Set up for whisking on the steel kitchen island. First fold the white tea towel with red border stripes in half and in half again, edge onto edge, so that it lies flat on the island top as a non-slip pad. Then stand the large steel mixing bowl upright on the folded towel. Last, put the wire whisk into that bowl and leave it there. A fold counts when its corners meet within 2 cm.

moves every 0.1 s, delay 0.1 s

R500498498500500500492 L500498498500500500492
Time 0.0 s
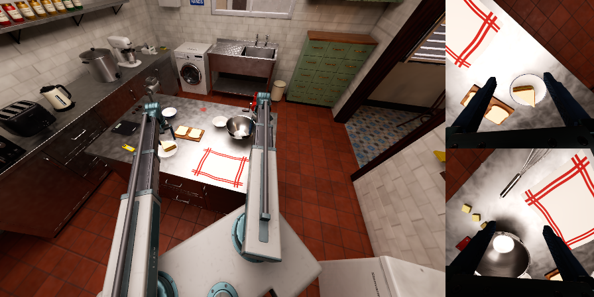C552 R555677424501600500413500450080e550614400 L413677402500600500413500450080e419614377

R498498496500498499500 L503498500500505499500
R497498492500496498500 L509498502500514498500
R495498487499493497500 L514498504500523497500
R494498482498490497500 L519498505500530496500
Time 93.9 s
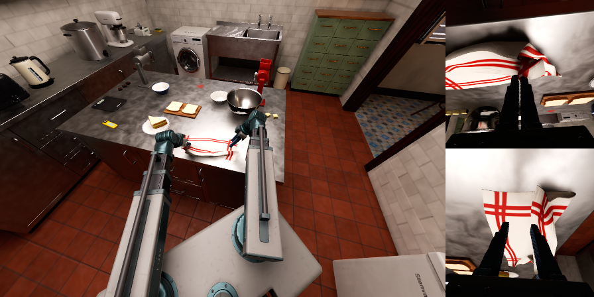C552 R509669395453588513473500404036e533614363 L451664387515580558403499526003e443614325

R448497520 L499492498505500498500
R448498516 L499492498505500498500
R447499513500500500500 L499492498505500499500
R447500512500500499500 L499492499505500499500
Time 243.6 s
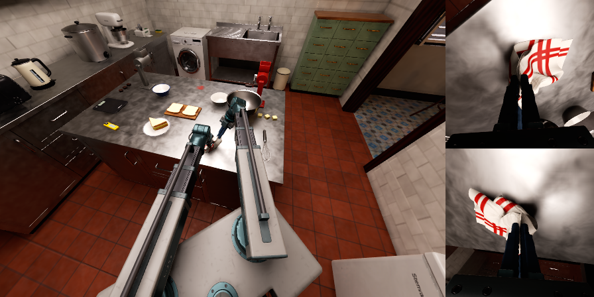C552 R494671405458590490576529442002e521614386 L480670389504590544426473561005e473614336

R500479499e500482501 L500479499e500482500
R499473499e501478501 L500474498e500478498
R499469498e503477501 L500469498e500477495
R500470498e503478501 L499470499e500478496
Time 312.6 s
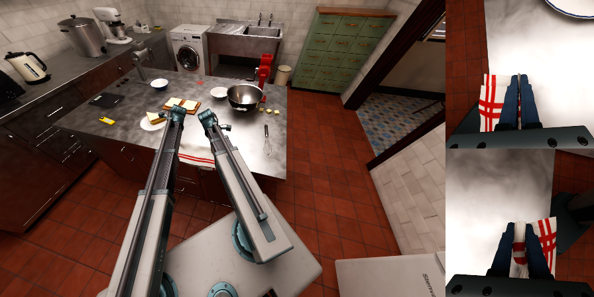C552 R507670375541589478475488404017e490614364 L418670400453588503527511596003e448614372

R508498529 L508498528
R509498528 L508498529
R508499528 L509498529
R508499528 L508498528
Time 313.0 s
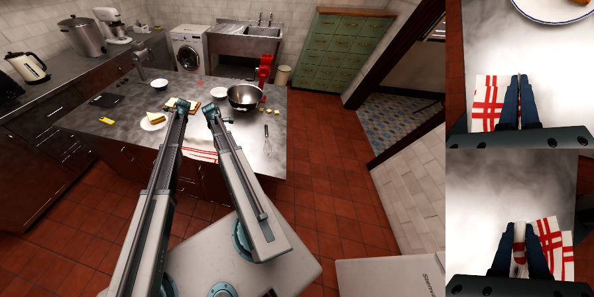C552 R511670387541589479475488404017e493614377 L421670412453588503527511596003e451614385

R508498528 L508498527
R506498523 L506498523
R504498516 L505498516
R502498507 L502498507
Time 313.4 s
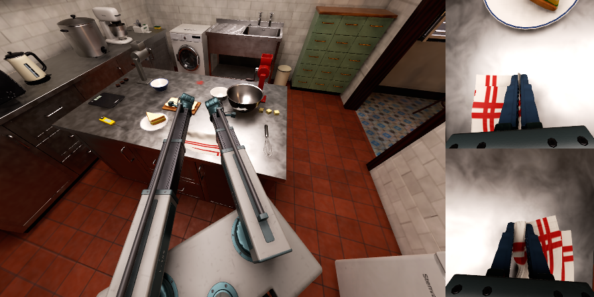C552 R514670398541589478475488404017e494614387 L424670422453588503527511596003e453614395

hold
L500498499
hold
hold
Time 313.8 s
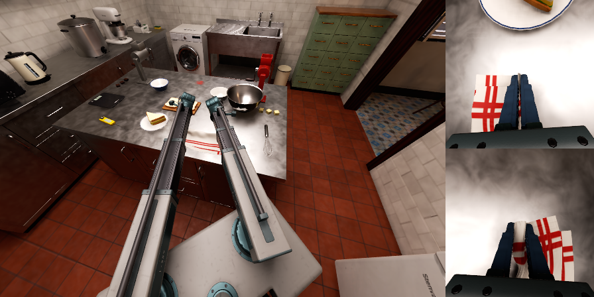C552 R514670398541589479475488404017e495614387 L424670423453588503527511596003e454614396

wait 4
R500498500500500499533 L500498500500501500533
R500498501 L499499501
R500499502 L499499501499500500500
R500499502501500500500 L500498501
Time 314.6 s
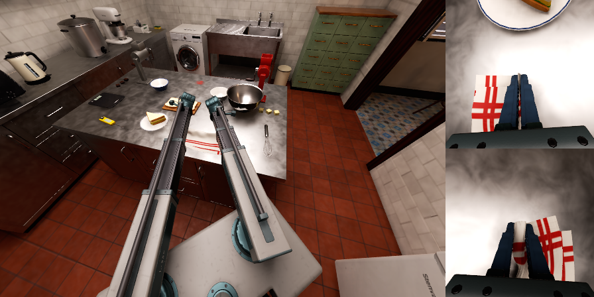C552 R514669399542588479475488404021e494614388 L424670424453588503528512595003e454614397

R501498502 L501498503501500500500
R501498504501500500500 L501498504
R502499508504500499500 L503498508503500499500
R503499513507500498500 L504499513506500498500
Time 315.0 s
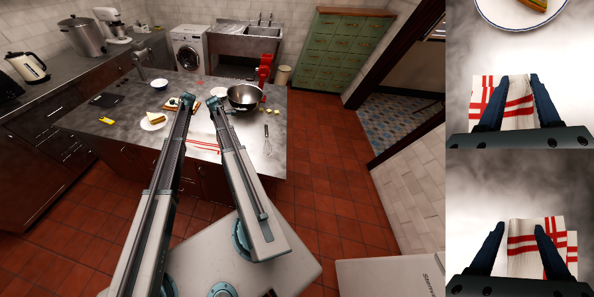C552 R515670402542589481475491404050e494614389 L425670426454588505528510596036e454614398

R504498516509500498500 L505499515510500497500
R504498518512500497500 L506498517513500496500
R504496518516500496500 L507496517516500496500
R504494517518500495500 L506494516518500495500
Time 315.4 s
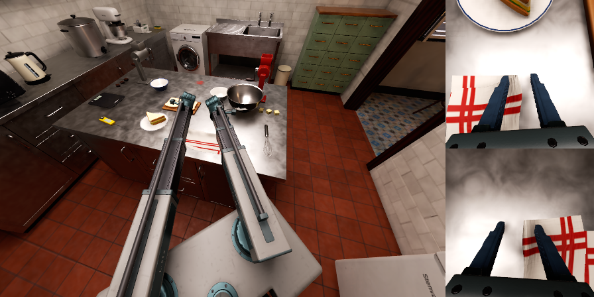C552 R516670409546589497475510404050e494614387 L427670434458588521528491596036e454614396

R502491513520500495500 L505492512519501493500
R501489510523499497500 L505489509521501491500
R500489509526496502500 L505489508521504485500
R500490510527492509500 L505490508519508479500
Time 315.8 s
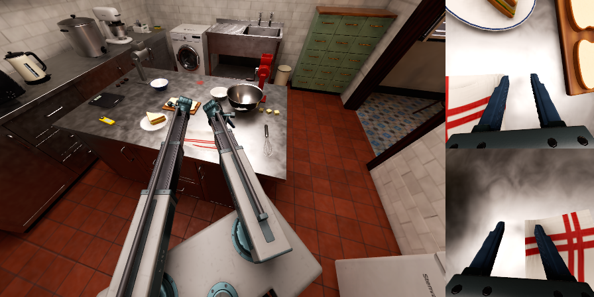C552 R517666416546583532478545414050e494614374 L430666440476583550526455586036e448614384

R499494507523488517500 L504494506511512473500
R498498503518483524500 L503497502503516470500
R498498500512480528500 L502497499497519470500
R498495497507480529500 L501495496492521472500
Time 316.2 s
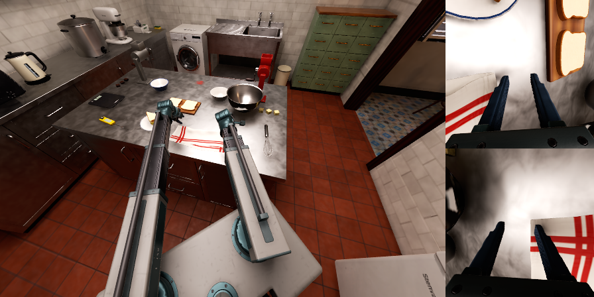C552 R517666417511582556480557420050e513614358 L431665441518582554522443579036e425614382

R497494491501482530500 L499495491485520474500
R495494484494484531500 L497494484479518476500
R492493476488487531500 L495493475473514480500
R489490468483490529500 L492492466469510485500
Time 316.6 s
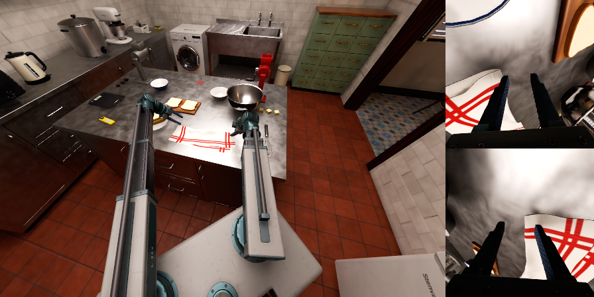C552 R515664411462580547476541412050e536614356 L430664435557579522525458587036e402614397

R487493457478494523500 L488494456468506492500
R486497451476497515500 L486497449471503500500
R487500456480498507500 L488500455478501504500
R490501467486499503500 L491501467486500505500
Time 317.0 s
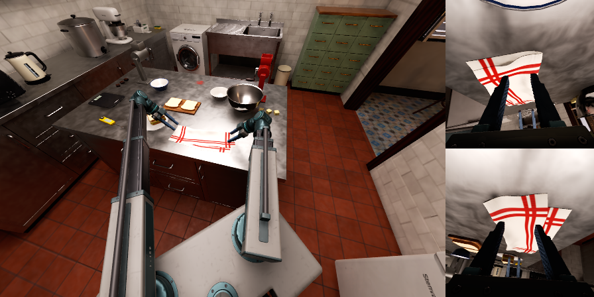C552 R509663391441578519475504403050e542614356 L425663415560578486528496596036e395614400

R495501482 L495501482
R499500494498500500500
hold
hold
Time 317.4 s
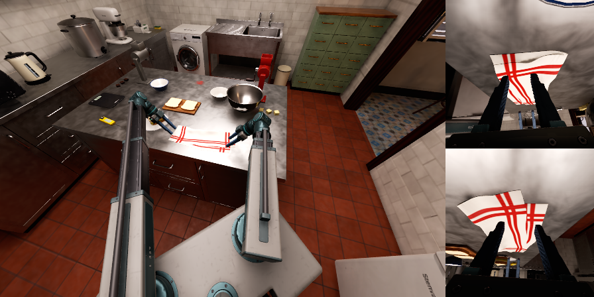C552 R508664389441579516475500403050e541614354 L424664412559579483528500596036e395614398

L500498499
R499496499 L500495498
R499491499e500493501 L500491499e500493501
R500490498e500492500 L500490499e500492502
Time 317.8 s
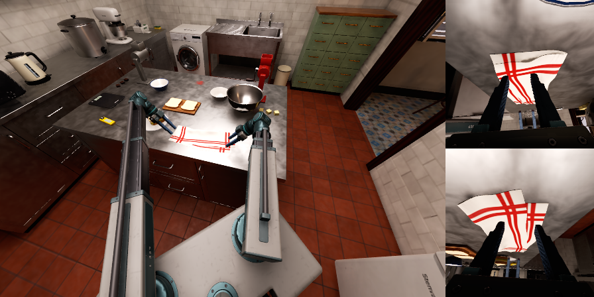C552 R508664389440579516475500403050e541614354 L424664412559579483528500596036e395614398

hold
R500498499
hold
hold
R500499499500500499508
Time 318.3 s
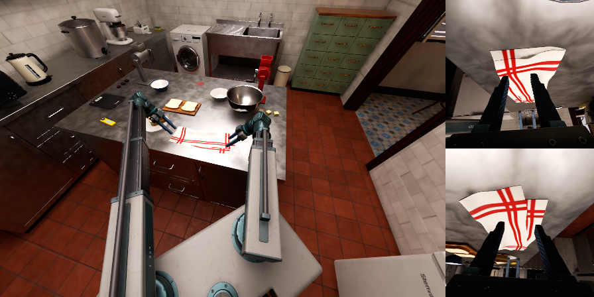C552 R508663389440579516475500403050e541614354 L424664412559579483528500596036e395614399

R499502497498503497500
R497506496497506495500
R495509495496509492500
R493511494495511490500
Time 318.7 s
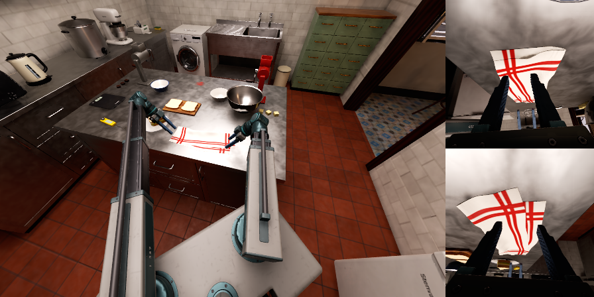C552 R507666388448583517467498406058e537614352 L424664412559579483528500596036e395614399

R493511493495512489500
R494510493495512489500
R496509495496512489500
R498507497497512490500
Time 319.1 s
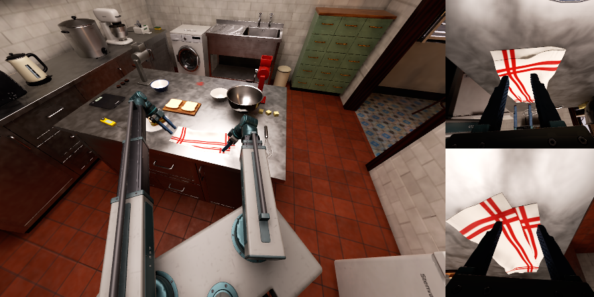C552 R505672386465592519450498413058e526614349 L424664412559579483528500596036e395614399

R499505499498510492500
R500503499498507494500
R500501499499504496500
hold
